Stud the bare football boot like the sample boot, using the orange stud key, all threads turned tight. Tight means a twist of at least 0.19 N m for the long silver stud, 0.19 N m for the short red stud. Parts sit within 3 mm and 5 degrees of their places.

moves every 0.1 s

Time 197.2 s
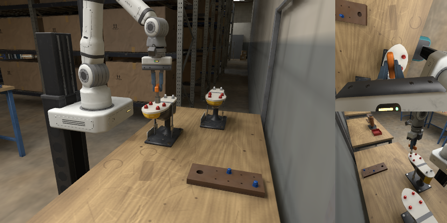C518 R491547461500600500400500505015e425438504

R500506500
R500507500500499500500
R500507500
R500507500
R500506500
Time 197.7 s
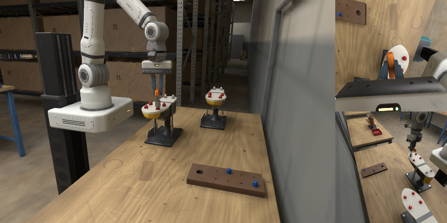C518 R491550461500600500400500504015e427438503

R500505500
R500505500
R500504500
R500503500
hold
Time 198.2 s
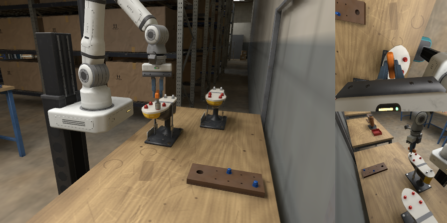C518 R491553461500600500400500504015e428439502

hold
hold
R500500500500522500500
R500500500500544500500
R500500500500553500500
R500500500500553500500
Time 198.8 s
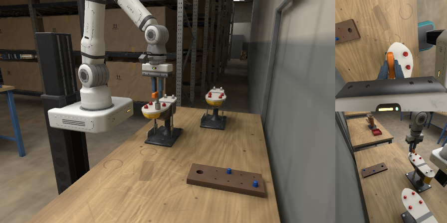C518 R491553461500600500410500544015e428439502

R500500500500553500500
R500500500500553500500
R500500500500553500500
R500500500500553500500
R500500500500553500500
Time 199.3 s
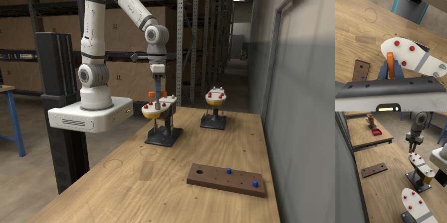C518 R491553461500600500496500600015e428439502

R500500500500554500500
R500500500500554500500
R500500500500553500500
R499500500500553500500
R499500500500553500500
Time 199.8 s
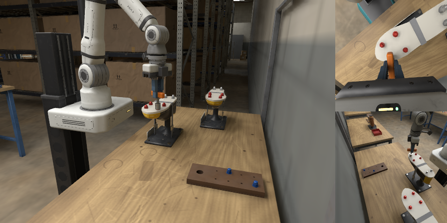C518 R491553461500600500575500566015e428439502

R499500500500553500500
R499500500500553500500
R499500500500554500500
R499500500500551500500
R499500500500540500500
